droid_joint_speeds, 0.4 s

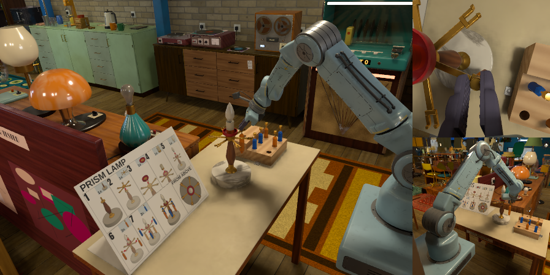R joints 2 43 -29 99 66 51 60, 656 -143 207, 53 24 -81, 42 -91 0, 13. Torso joints 525. Camera 114 850 760, 52 -71 -47, -82 -56 -6

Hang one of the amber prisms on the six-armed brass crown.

[0.00, 0.00, 0.00, 0.00, 0.00, 0.00, 0.00, 0.63, 0.000]
